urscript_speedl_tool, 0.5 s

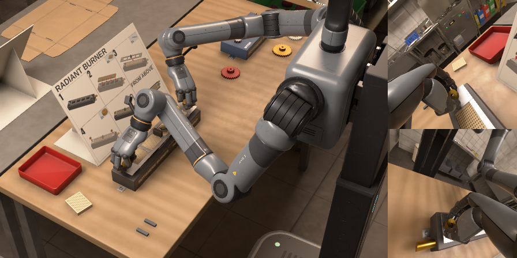R -22 1371 1591, -1 100 0, 40 0 -92, 21, tips 17 25 124, 25 63 124, 6 63 125, -13 42 57. L -208 1372 1301, -1 100 1, 63 0 77, 21, tips 16 -26 123, 25 -63 124, 6 -62 124, -13 -42 56. Camera 2277, 0 69 73, 100 0 0

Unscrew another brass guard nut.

speedl(in_tool([-0.003, 0.001, 0.000, 0.00, 0.00, 1.71]), a=5) # right
rq_move(171) # right
set_thumb([0.000, -0.011, -0.001]) # right
set_index([0.002, 0.013, 0.000]) # right
set_middle([0.000, 0.014, 0.000]) # right
set_ring([0.000, -0.003, 0.010]) # right
speedl(in_tool([0.001, 0.003, 0.000, -0.01, -0.01, 1.70]), a=5) # left
rq_move(176) # left
set_thumb([0.000, 0.011, 0.000]) # left
set_index([0.000, -0.008, 0.000]) # left
set_middle([0.000, -0.009, 0.000]) # left
set_ring([0.000, 0.000, 0.000]) # left
